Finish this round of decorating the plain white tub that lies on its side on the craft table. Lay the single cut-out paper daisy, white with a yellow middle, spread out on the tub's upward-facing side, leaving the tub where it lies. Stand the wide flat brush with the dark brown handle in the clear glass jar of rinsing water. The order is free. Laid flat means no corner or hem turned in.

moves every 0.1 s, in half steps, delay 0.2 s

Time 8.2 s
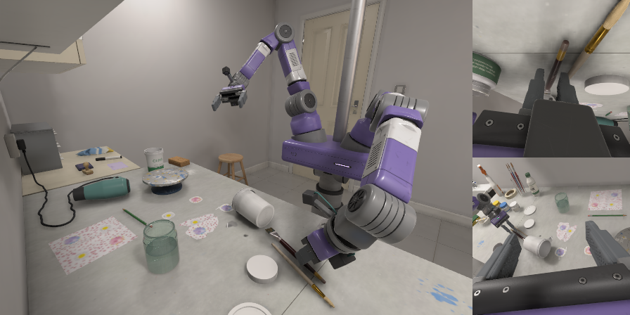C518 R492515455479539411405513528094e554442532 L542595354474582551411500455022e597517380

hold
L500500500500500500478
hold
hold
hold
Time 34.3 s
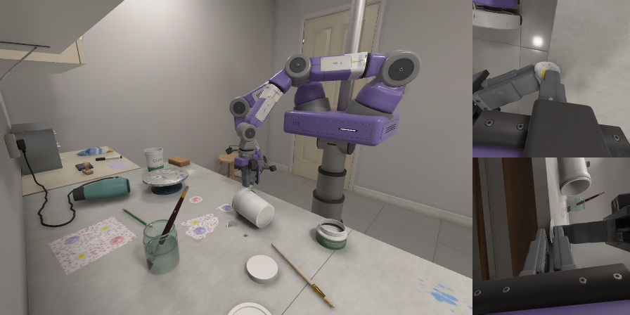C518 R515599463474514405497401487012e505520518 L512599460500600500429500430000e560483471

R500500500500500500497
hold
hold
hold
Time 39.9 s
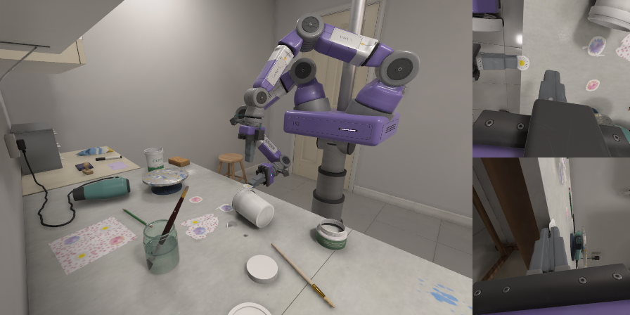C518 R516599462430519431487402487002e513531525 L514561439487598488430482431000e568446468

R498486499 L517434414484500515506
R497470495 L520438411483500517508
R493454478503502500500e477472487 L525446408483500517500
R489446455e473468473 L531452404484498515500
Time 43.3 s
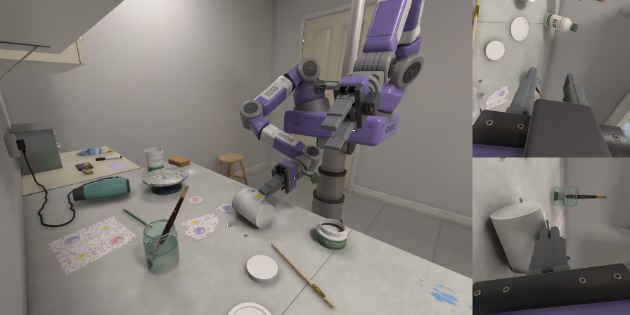C518 R521576397423530444483405472012e517526477 L546523350442557442459418460041e605422407

R499500502504500495500
R500502500508502491500e491484495
R497504500513504482500
R498504499520504475503e484472494
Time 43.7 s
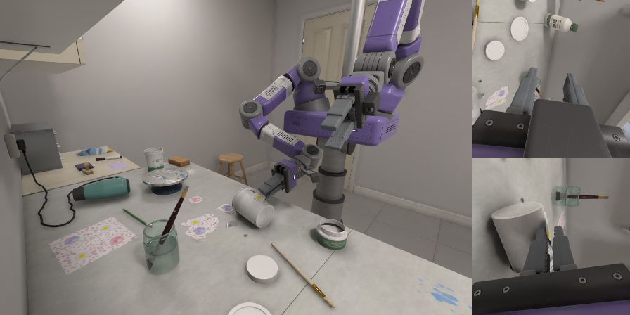C518 R521576397424535445480407469012e516525477 L546523350442557442459418460041e606422407

R500504500522504472500
R500504500524504470500
R499506502524504470500
R500504500524504470500
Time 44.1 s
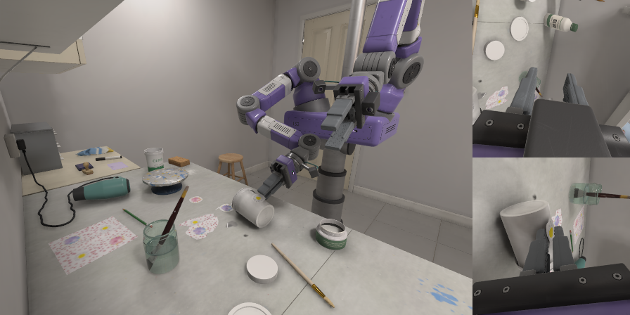C518 R520577397432557455461419456015e513520476 L546523350442557442459418460041e606422407

R500504500524504470500
R500506500524504470504
R500506500522506472500
R499504502521506473500
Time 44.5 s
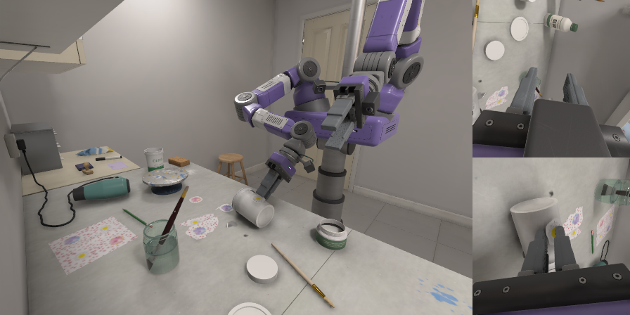C518 R520578397446578469443439445019e512516476 L546523350442557442459418460041e606422407

R500502500516502479500
R500502500510500485500
hold
hold
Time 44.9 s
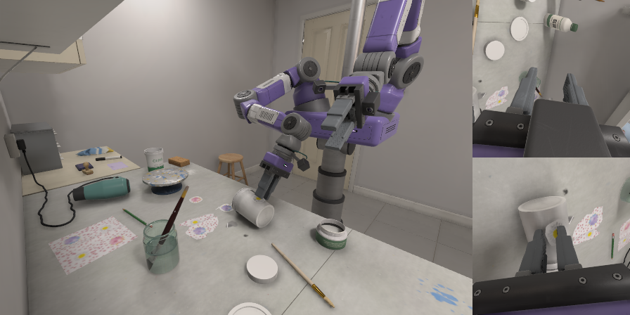C518 R520579397458589480433456440019e512514475 L546523350442557442459418460041e606422407

hold
R506494505500502500503
R513484509500502500514
R516462506
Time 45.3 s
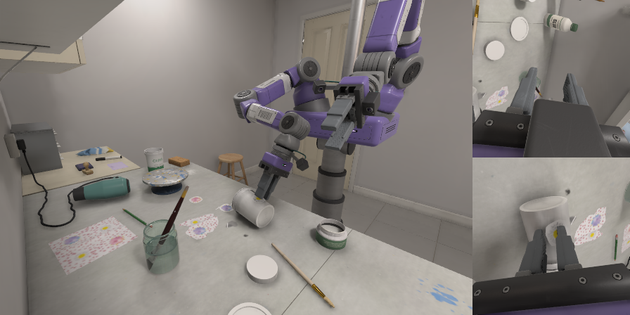C518 R521578397459589481433456440019e512514475 L546523350442557442459418460041e606422407

R516440503502500501527
R516430500
R516432500500500500506
R510448501
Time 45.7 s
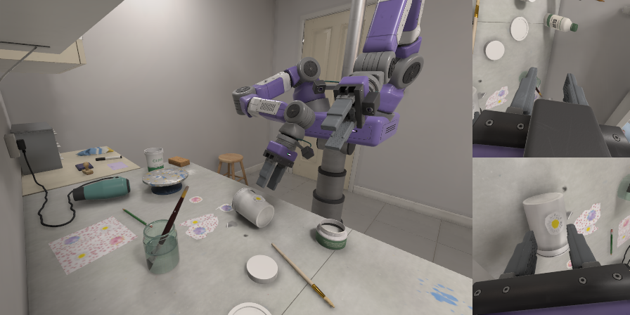C518 R524567398459589481433456440046e510509473 L546523350442557442459418460041e606422407

R506468500
R503486500
hold
R500500500
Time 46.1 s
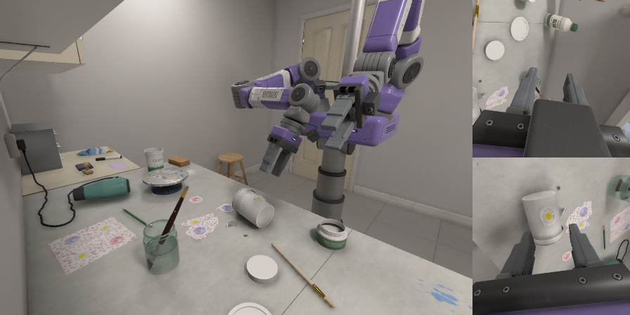C518 R526559398459589481433456440050e509504472 L546523350442557442459418460041e606422407

hold
hold
hold
hold
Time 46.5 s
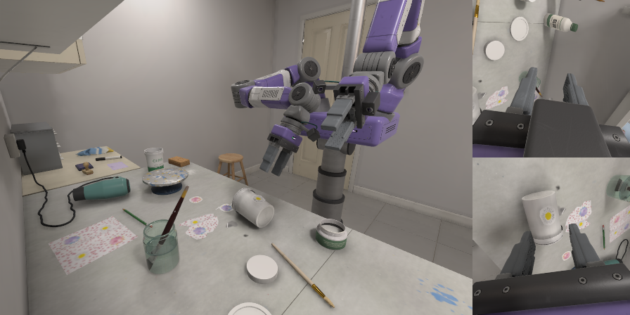C518 R526559398459589481433456440050e509504472 L546523350442557442459418460041e606422407

hold
hold
hold
hold
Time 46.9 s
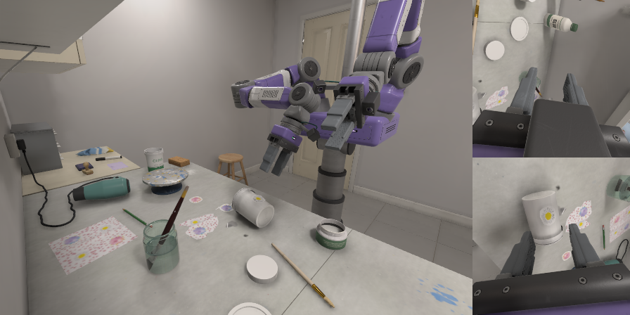C518 R526559398459589481433456440050e509504472 L546523350442557442459418460041e606422407

done
